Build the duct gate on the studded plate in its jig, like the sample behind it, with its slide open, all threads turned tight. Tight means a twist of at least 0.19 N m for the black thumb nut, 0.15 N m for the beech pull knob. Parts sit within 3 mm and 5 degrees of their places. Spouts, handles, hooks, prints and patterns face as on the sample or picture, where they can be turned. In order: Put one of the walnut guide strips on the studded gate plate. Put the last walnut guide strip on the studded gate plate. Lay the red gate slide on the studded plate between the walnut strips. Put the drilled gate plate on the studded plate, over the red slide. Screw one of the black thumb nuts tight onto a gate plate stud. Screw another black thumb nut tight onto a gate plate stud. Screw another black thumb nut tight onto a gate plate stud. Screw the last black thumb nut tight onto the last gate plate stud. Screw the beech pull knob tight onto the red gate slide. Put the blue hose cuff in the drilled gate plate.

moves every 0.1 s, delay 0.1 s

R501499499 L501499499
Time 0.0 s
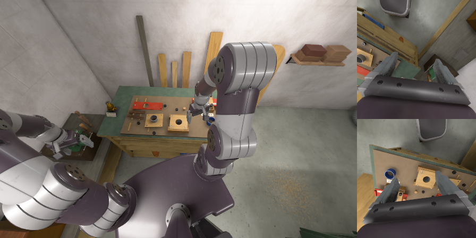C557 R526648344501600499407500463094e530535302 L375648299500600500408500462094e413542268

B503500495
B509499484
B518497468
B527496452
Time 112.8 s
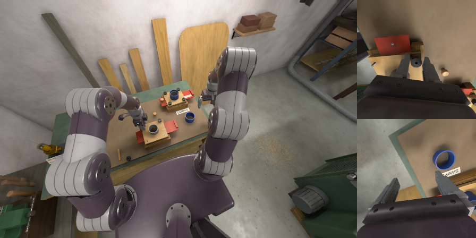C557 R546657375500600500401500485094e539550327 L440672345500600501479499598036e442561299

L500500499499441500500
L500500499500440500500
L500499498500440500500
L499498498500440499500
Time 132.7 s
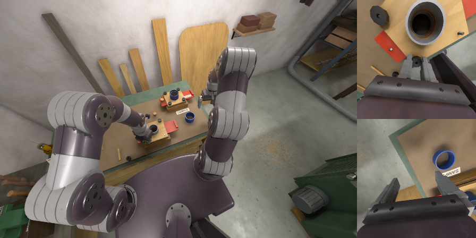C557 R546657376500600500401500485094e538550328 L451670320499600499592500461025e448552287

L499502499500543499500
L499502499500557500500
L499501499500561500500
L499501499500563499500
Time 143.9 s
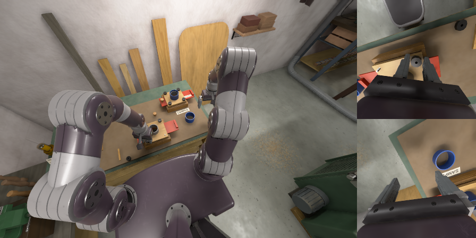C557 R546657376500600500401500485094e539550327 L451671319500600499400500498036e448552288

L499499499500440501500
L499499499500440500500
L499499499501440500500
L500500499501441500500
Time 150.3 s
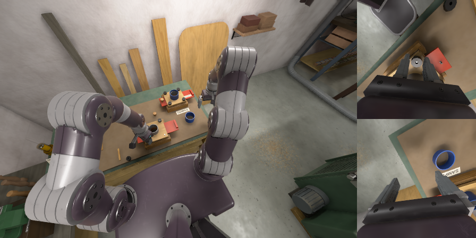C557 R546657376500600500401500485094e539550327 L451671319500600499408500540036e448552287

L499499499500441500500
L500499499500441500500
L500499498500441501500
L500499498500441501500
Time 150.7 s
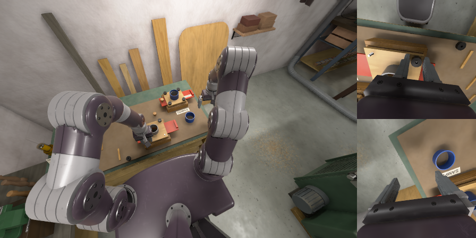C557 R546657376500600500401500485094e539550327 L451671319500600499410500456036e448552287

L499500499501440500500
L499500499501440500500
L499499499500440500500
L500499499500440500500
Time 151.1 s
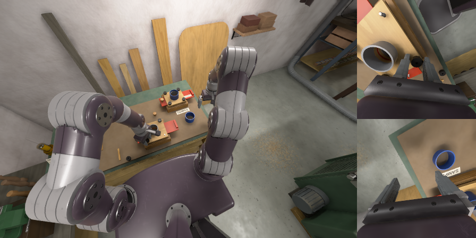C557 R546657376500600500401500485094e539550327 L451671319500600500474499403036e448552287

L500499499500441500500
L500499499500441500500
L499499499501441500500
L499499499501448501500
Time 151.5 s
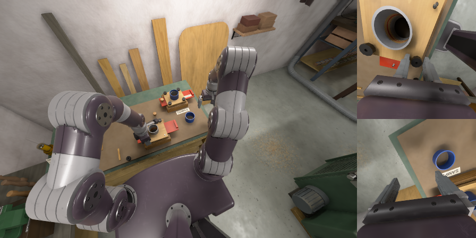C557 R546657376500600500401500485094e539550327 L451671319500600499557499418036e448552287

L500499498500457501500
L500500498500474500500
hold
hold
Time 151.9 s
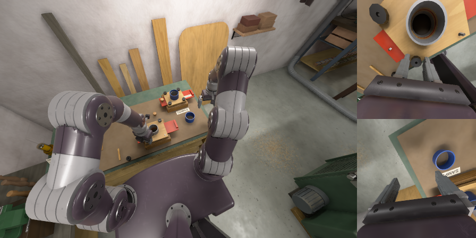C557 R546657376500600500401500485094e539550327 L451671319500600499594500465036e448552287

L499499499500500500500
hold
L500499499500503500464
L500499499500517500500
L500499499500533500500
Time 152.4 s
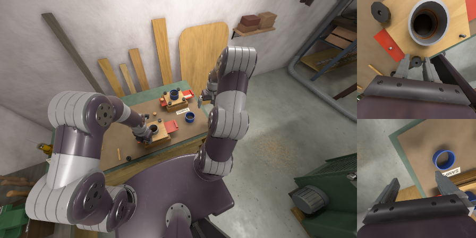C557 R546657376500600500401500485094e539550327 L451671319500600499593500465036e448552287

L499499499500547500500
L499499499500556499500
L500499499500559499500
L500500499500560500500
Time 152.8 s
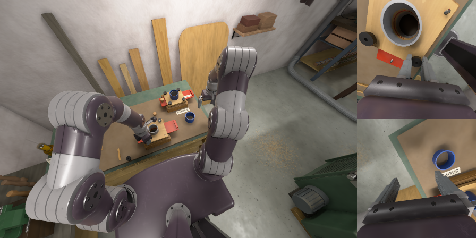C557 R546657376500600500401500485094e539550327 L451671319500600499556500417026e448552287

L500499499500559499500
L499499499500559499500
L499499499499560499500
L500499499499560499500
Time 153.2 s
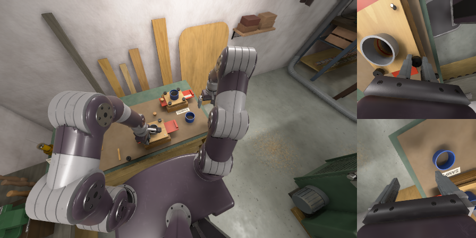C557 R546657376500600500401500485094e539550328 L451671319499600500474500403026e448552287

L500500499500559500500
L500500499500560500500
L500499499499560500500
L500499499499559500500
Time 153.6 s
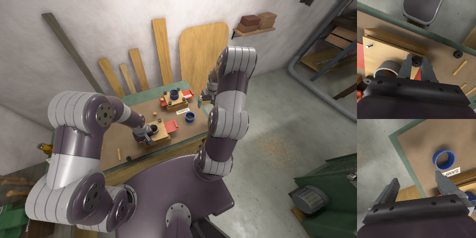C557 R546657376500600500401500485094e539550328 L451671319500600500410500457026e449552287

L500500499499560500500
L499500499499560500500
L499499499499560500500
L500499499499560500500
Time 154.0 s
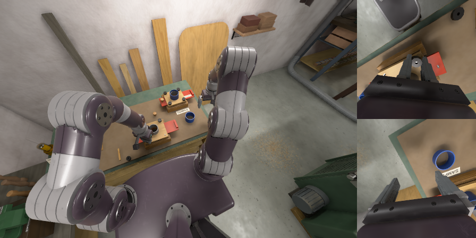C557 R546657376500600500401500485094e539550328 L451671319500600500408500540026e448552287

L500500499499560500500
L500500499500560500500
L500500499500560500500
L500499499500560500500
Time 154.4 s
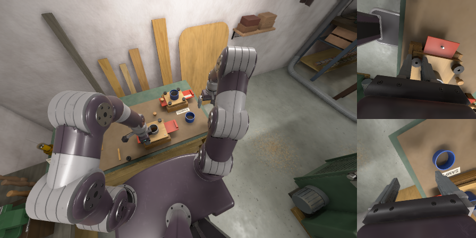C557 R546657376500600500401500485094e539550328 L451671319500600500470500595026e448552287

L500499499500559500500
L500499499500560500500
L500499499500560500500
L499499499500559500500
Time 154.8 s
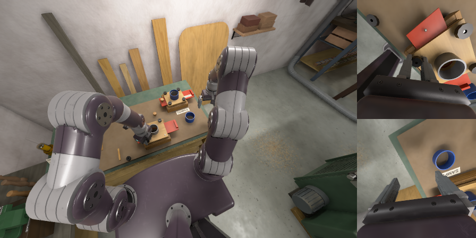C557 R546657376500600500401500485094e539550328 L451671319500600500553500585026e448552287

L499499499500553500500
L500499499500543500500
L500499499500526500500
hold
